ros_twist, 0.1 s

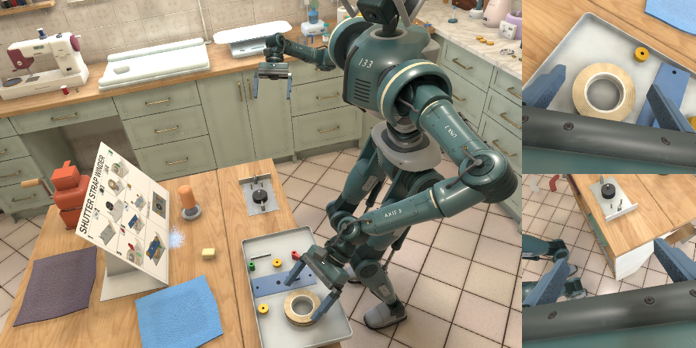R 352 -244 229, 29 68 -68, 95 -29 11, 110. L 451 504 57, 71 24 -66, 33 -94 0, 107. Base. Camera 548 1052 880, -7 -79 -61, -98 18 -13

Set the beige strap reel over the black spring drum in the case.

right_twist: {linear: {x: 0.000, y: 0.000, z: 0.000}, angular: {x: 0.00, y: 0.00, z: 0.00}}
right_gripper: {position: 0.110}
left_twist: {linear: {x: 0.000, y: 0.001, z: -0.037}, angular: {x: 0.00, y: 0.00, z: 0.00}}
left_gripper: {position: 0.107}
cmd_vel: {linear: {x: 0.000, y: 0.000}, angular: {z: 0.00}}
